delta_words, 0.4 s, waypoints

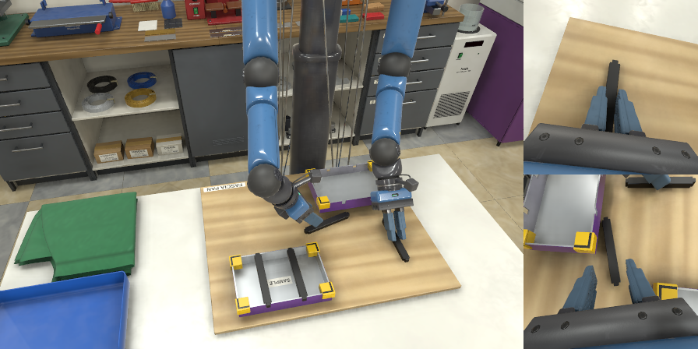R 118 758 665, 55 80 25, 42 0 -91, 45. L 343 805 629, 12 71 -70, -99 -1 -17, 17. Base. Camera 840, -1 68 74, 100 2 0

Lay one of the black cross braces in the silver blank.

R right 0 tipaway 0 L left 3 up 31 away 11 tipaway 0 close 17 B500500500
